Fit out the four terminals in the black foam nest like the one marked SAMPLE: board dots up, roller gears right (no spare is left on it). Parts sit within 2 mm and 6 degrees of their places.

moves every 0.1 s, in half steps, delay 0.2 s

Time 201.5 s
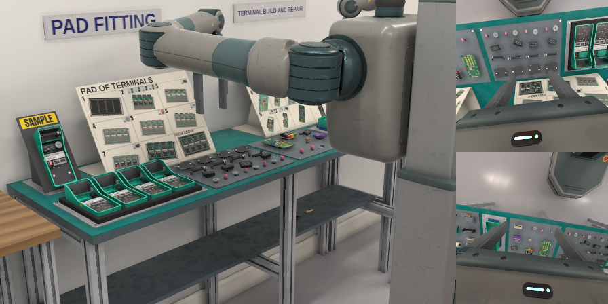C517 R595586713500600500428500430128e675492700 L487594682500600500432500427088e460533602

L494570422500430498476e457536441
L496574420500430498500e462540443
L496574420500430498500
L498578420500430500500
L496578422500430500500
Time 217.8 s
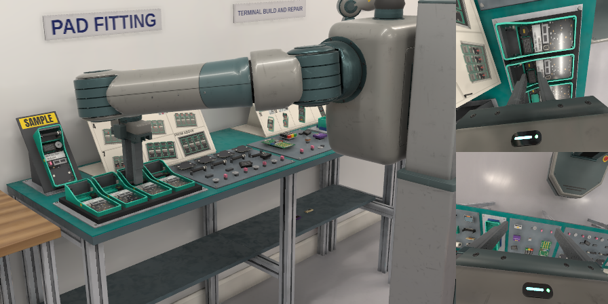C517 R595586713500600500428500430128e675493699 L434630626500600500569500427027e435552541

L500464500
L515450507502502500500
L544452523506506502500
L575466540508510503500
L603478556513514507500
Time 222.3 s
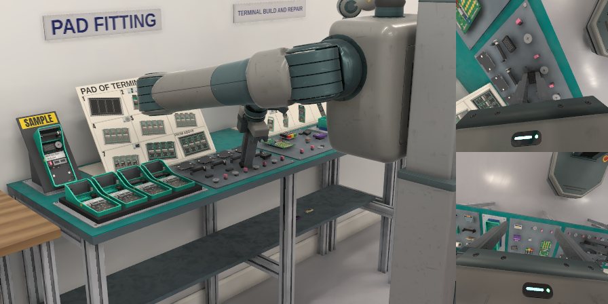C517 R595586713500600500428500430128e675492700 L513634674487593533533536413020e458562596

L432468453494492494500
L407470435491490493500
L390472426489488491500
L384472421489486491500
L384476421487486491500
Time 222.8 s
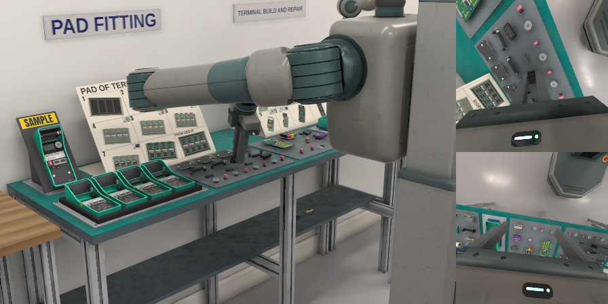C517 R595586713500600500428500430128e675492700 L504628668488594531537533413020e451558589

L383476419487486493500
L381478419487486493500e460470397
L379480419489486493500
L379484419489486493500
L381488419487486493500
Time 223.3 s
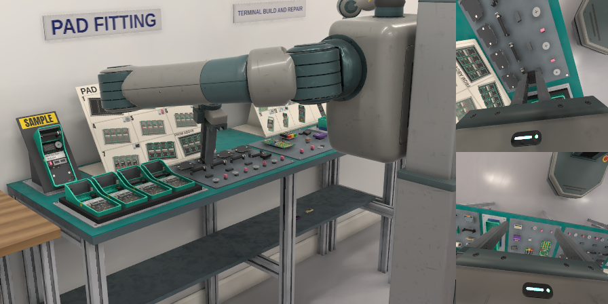C517 R595586713500600500428500430128e675492700 L481624653491597522547524415020e440553566

L381492419487486493500
L379494419487486493500
L379496419488486495500
L379498419488486495500e493484430
L381500419488486495500
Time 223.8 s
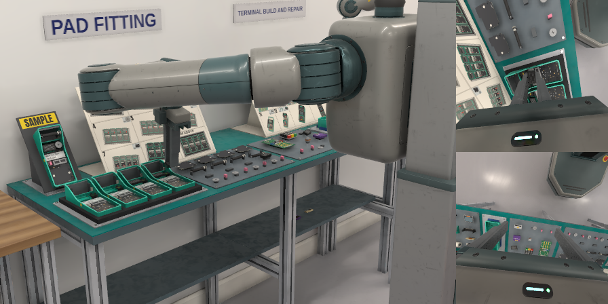C517 R595586713500600500428500430128e675492700 L456621637495599513556514418020e436549546

L381504419488486495500
L388506422488486495500
L396508430490488497500
L415510440492490497500
L438510457494492498500
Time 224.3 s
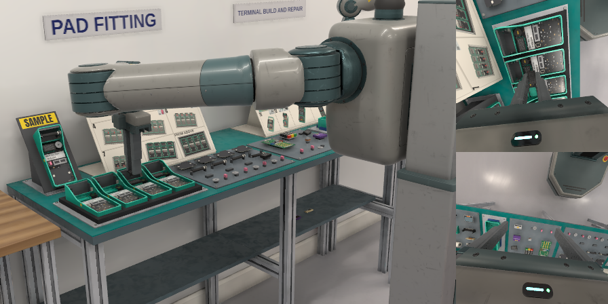C517 R595586713500600500428500430128e675493699 L432622621499600505564504423020e435547533

L462508471
hold
hold
hold
hold
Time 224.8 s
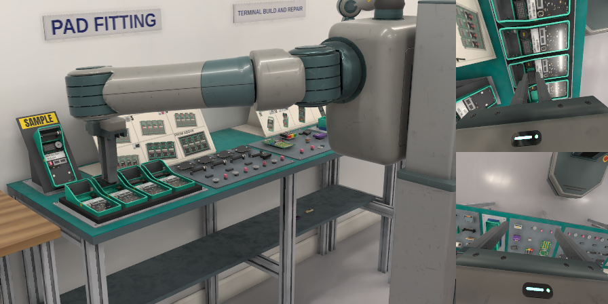C517 R595586713500600500428500430128e675493699 L420624613500600500568500427020e435548529

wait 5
L500508502
L502518504
L502526502
L502526500
L500522500
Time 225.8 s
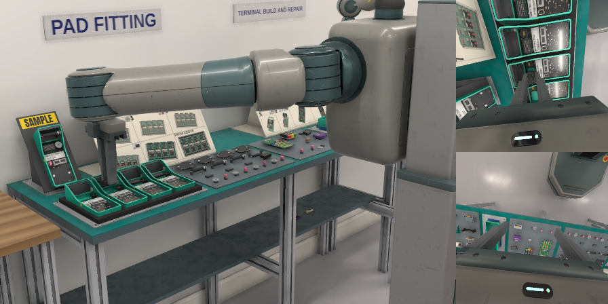C517 R595586713500600500428500430128e675493699 L420626613500600500568500427020e435548529

L500516500
hold
L500504498
hold
hold
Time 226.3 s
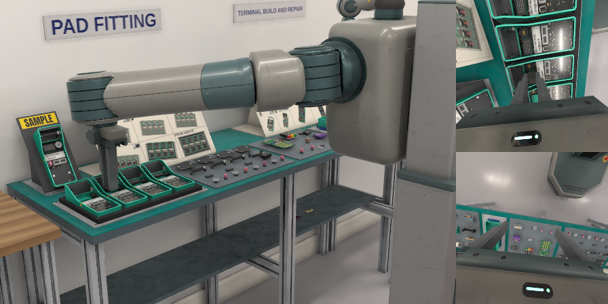C517 R595586713500600500428500430128e675493699 L420630613500600500568500427020e435551530

hold
L502498498500500500510
L502498498500500500508
hold
hold
L500486498
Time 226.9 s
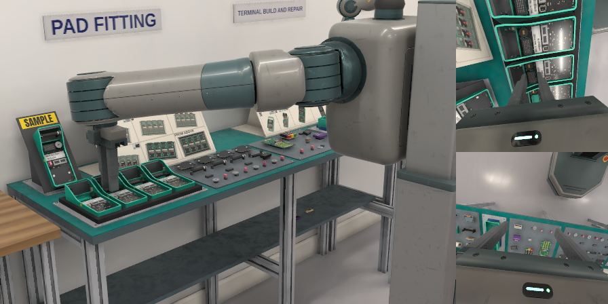C517 R595586713500600500428500430128e675493699 L420630613500600500568500427028e435551530

L500464498
L515450509
L540450527
L570464549500498500500
L593476567
L608486578500496500500
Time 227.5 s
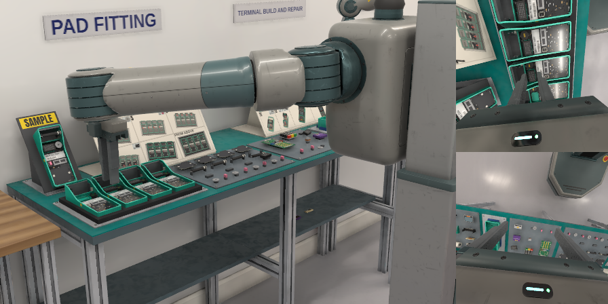C517 R595586713500600500428500430128e675493699 L421624614500600500568500427028e435548530

L615488581500496500500e505494586
L619492581500496500500
L619492581500496500500
L619494581500496498500
L617496581500496498500
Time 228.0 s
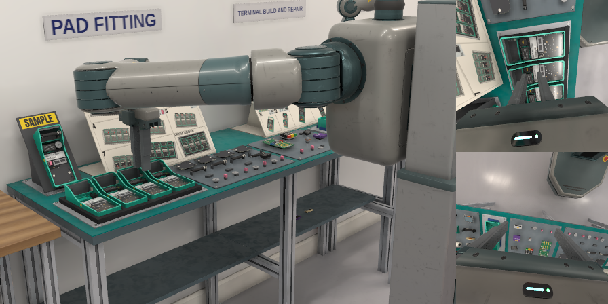C517 R595586713500600500428500430128e675493699 L442621629499600500570501428028e435547545

L617498581
L617500583500496500500
L619502583
L619504583502496500500
L619504581
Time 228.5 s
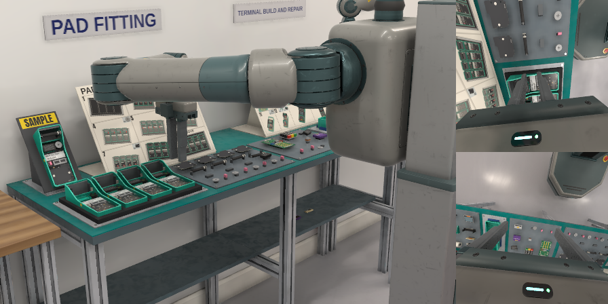C517 R595586713500600500428500430128e675493699 L465620646500600500572500430028e440548566

L617506581502496500500
L617506581
L617508581500496500500e571506609
L617510581502496500500
L617512581502496500500
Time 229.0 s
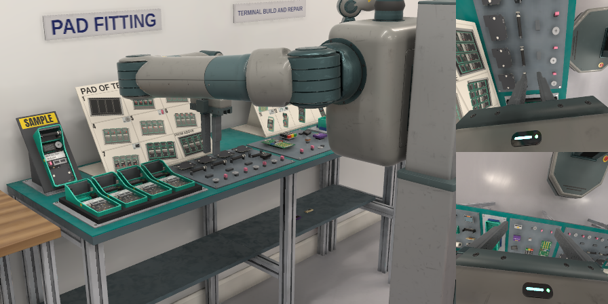C517 R595586713500600500428500430128e675493699 L489622663500600500573500432028e450550588

L617514581502496500500
L617516581
L610516576502496500500
L600516569
L583512556502496500500
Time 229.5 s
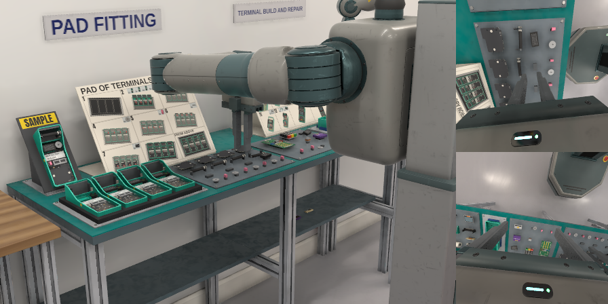C517 R595586713500600500428500430128e675493699 L512624681500600499575500434028e467552609

L561508541
L538506525
L519502513
hold
hold
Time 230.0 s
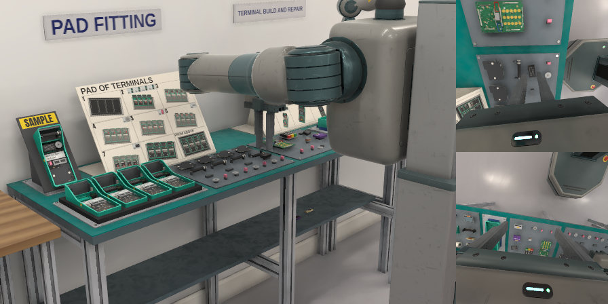C517 R595586713500600500428500430128e675493699 L528627692500600499577500436028e482554621

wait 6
L500498496
hold
hold
hold
L500512498500502500500
L500524498
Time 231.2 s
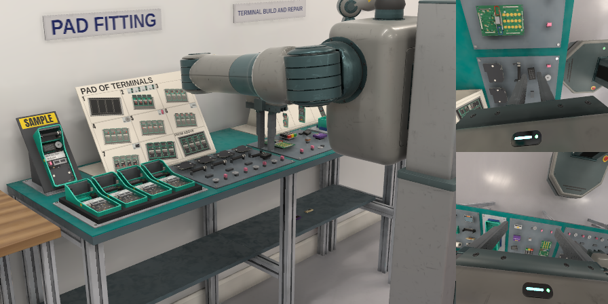C517 R595586713500600500428500430128e675493699 L529628693500600500577500436028e482554622

L500532498
L500528498
L500518498
hold
hold
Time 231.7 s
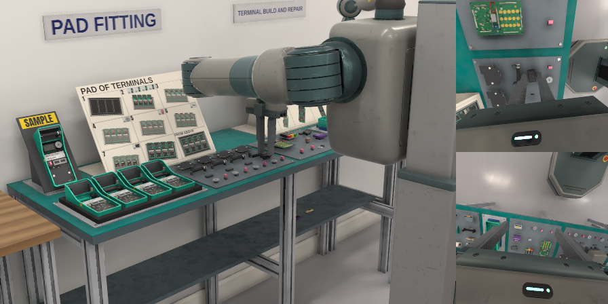C517 R595586713500600500428500430128e675493699 L529632693500600500576500435028e483557622

hold
hold
L500498498500502500489
hold
hold
hold
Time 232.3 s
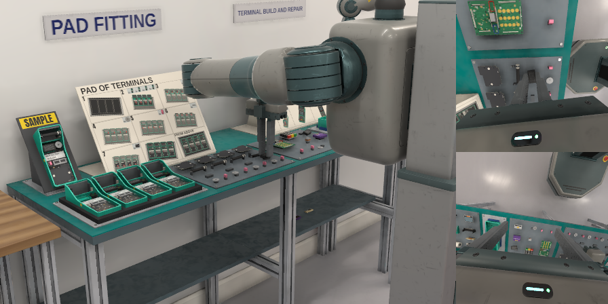C517 R595586713500600500428500430128e675493699 L529633693500600500576500435020e483557622

L500490496500500500496
L500478496
L485468487
L462468469
L434474447
L410478429500502498500
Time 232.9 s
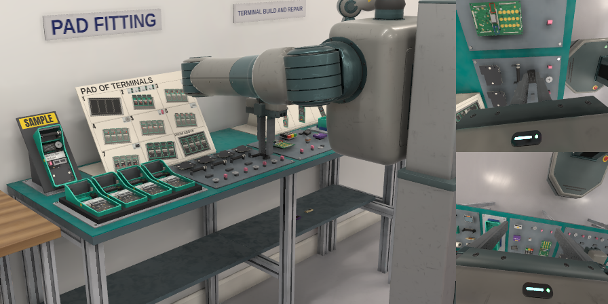C517 R595586713500600500428500430128e675493699 L529631692500600500575500434019e483556622

L396480420
L389480414
L389480412498502500500
L389482412498504500500
L389482412
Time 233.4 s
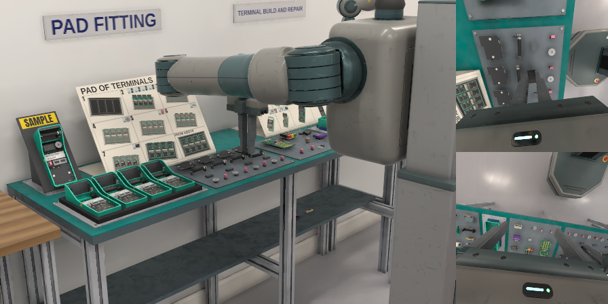C517 R595586713500600500428500430128e675493699 L512627680500600500575500434019e466553608

L389484412500504500500
L387486412
L387488412
L387488412498502500500
L389488412498504500500
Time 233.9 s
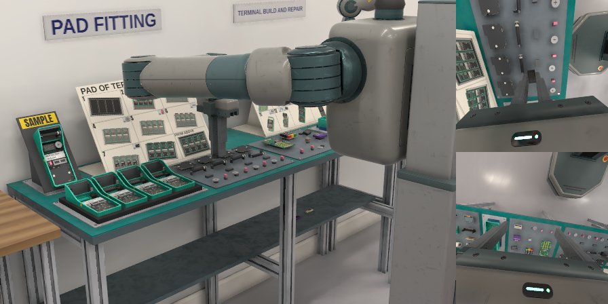C517 R595586713500600500428500430128e675493699 L489623663500600500573500432019e449551587

L389490412
L387490412
L387492412500502500500e470488396
L387494412500504500500
L387496412
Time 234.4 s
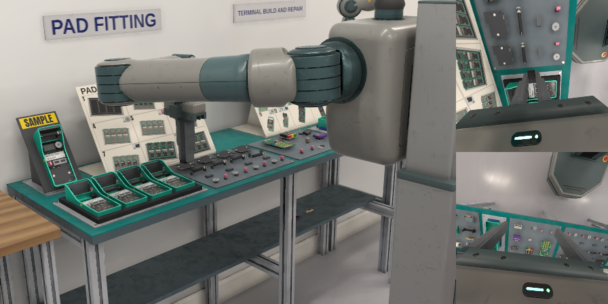C517 R595586713500600500428500430128e676493699 L467622646500600500572500431019e439549565

L387498410
L387496410500502502500
L387496410
L387498412500504502500
L387500412
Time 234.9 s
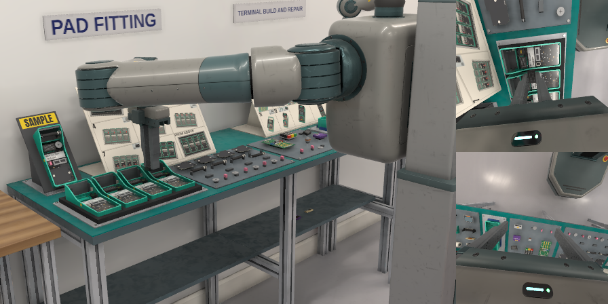C517 R595586713500600500428500430128e675492700 L444621628501600500571500429019e435547543

L387502412500504500500
L389504412
L393506416
L404510425498502502500e503496460
L421510438
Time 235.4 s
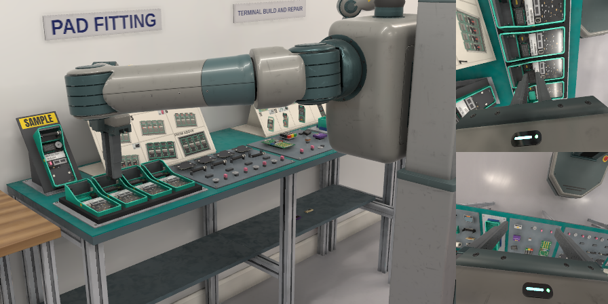C517 R595586713500600500428500430128e675492700 L421621611501600500569500427019e435547527

L442510454500502502500
L464506471
L483504483
hold
hold
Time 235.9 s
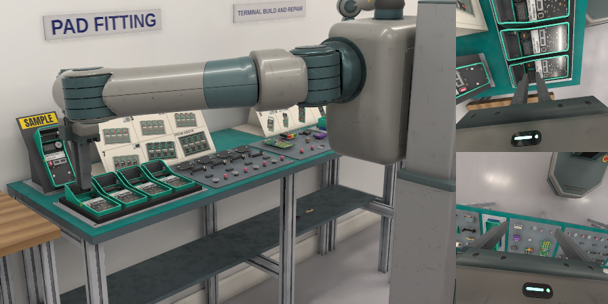C517 R595586713500600500428500430128e675493699 L405623599500600500568500427019e435547520

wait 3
L502498502
hold
L504498502
hold
hold
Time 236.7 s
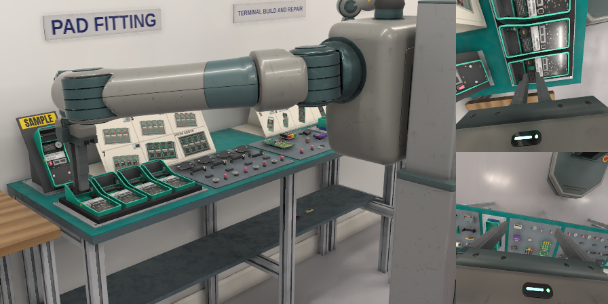C517 R595586713500600500428500430128e675493699 L404624599500600500568500427019e435547519

hold
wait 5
L500508500
L500518502500498500500
L500526502
L500528502
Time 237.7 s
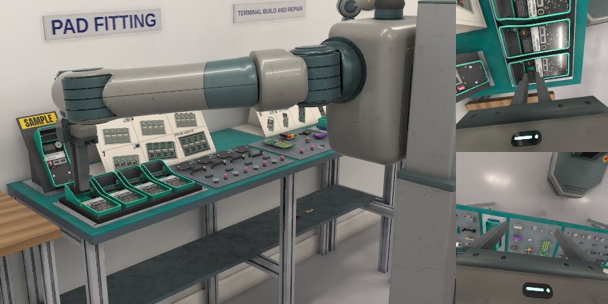C517 R595586713500600500428500430128e675493699 L404624599500600500568500427019e435547519

L500522500
L502516498
L502508498
hold
hold
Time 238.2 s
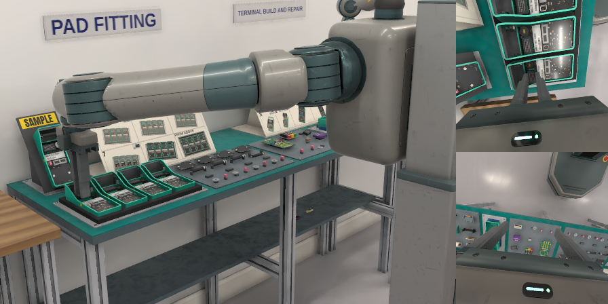C517 R595586713500600500428500430128e675493699 L404629599500600500569500427019e435550521

hold
L502498498500500500510
L502498498500500500508
L502494498
L500476500
L504456502
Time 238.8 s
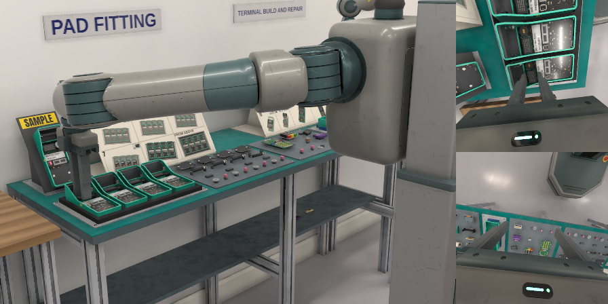C517 R595586713500600500428500430128e675493699 L404630599500600500569500427027e435550520

L527450512
L556460524
L587474537
L606484546
L616488551e496494532
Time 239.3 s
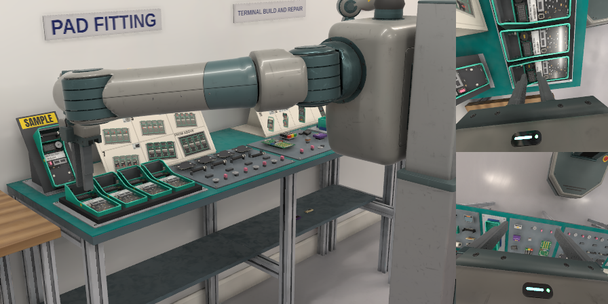C517 R595586713500600500428500430128e675493699 L408623601500600500569500427027e435548520

L621492555
L623494555
L623498555
L622500553
L622504553
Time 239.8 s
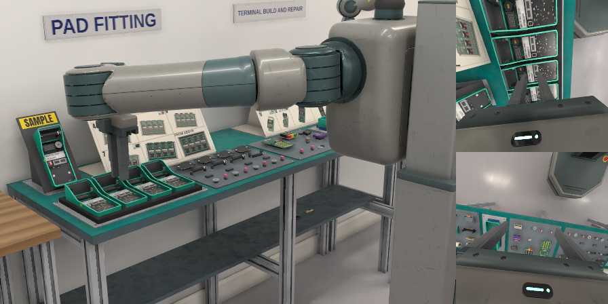C517 R595586713500600500428500430128e675493699 L430621611500600500569500427027e435547526

L622506553
L622510553e504508582
L622512553
L622516553
L620518553
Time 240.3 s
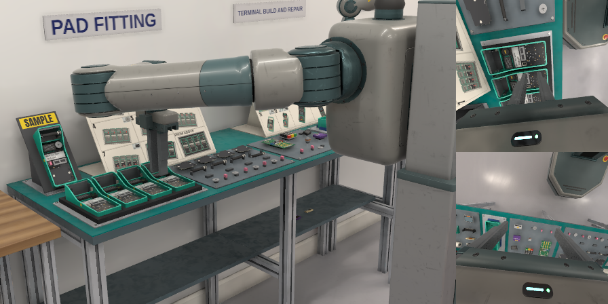C517 R595586713500600500428500430128e675493699 L454622622500600500569500427027e435549540

L618520553
L608520548
L597520541
L575516530500500500500
L552512520
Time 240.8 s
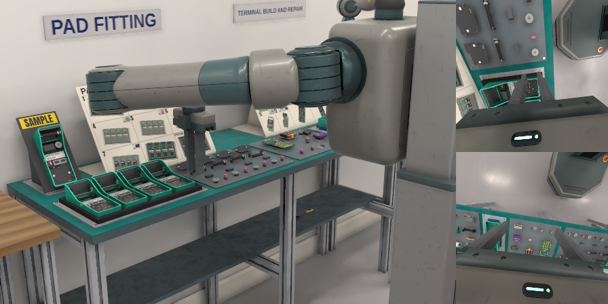C517 R595586713500600500428500430128e675493699 L478626633500600500569500427027e438552559

L529506512
hold
L504500500
hold
hold
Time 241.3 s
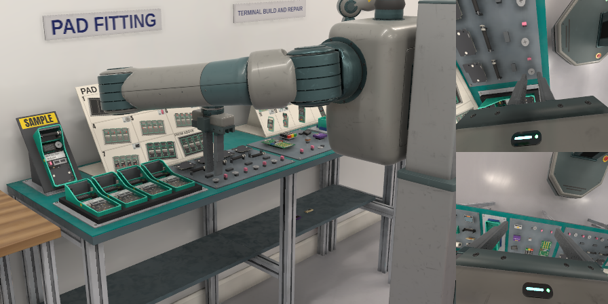C517 R595586713500600500428500430128e675493699 L489629638500600499569500427027e441555568

hold
hold
hold
hold
L498498496
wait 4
L500512498500506500500
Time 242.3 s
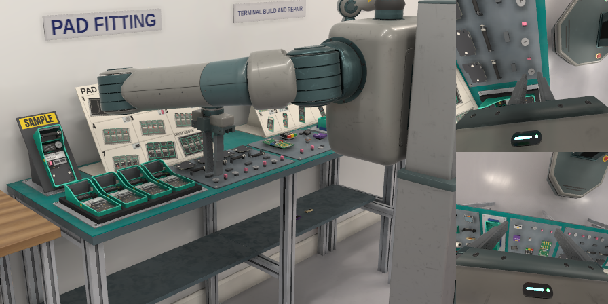C517 R595586713500600500428500430128e675493699 L489629638500600500569500427027e441555568

L498526500500510500500
L498532498500510500500
L498530498
L500518498e502508502
L502510498
hold
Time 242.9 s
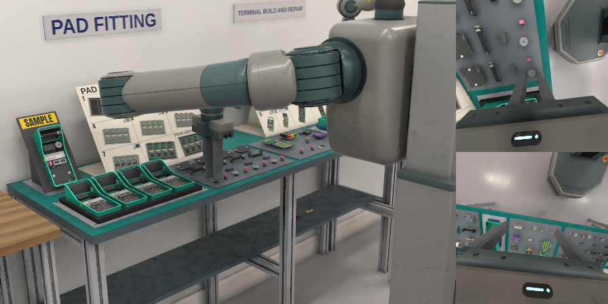C517 R595586713500600500428500430128e675493699 L488633638500600499565500424027e441557568

hold
hold
L500498498502500500489
hold
hold
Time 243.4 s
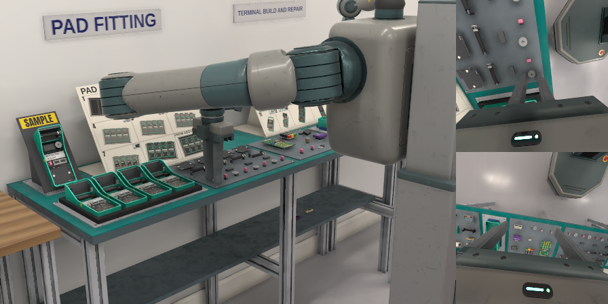C517 R595586713500600500428500430128e675493699 L488635638500600500565500424025e441557568

L500498498500500500500
L500496498500500500496
L500486498
L496472498
L474464502
L446464506500498500500
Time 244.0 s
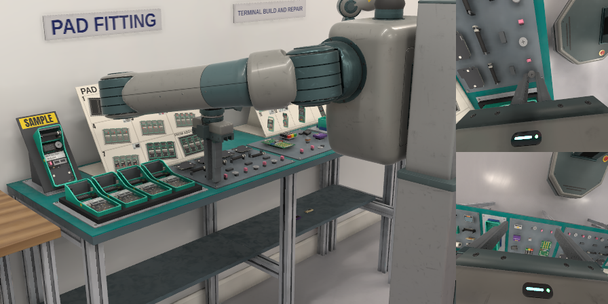C517 R595586713500600500428500430128e675493699 L488634638500600500565500424019e441557568

L415466513
L395468516500496500500
L385470517500496500500
L381474517500496500500
L387480517
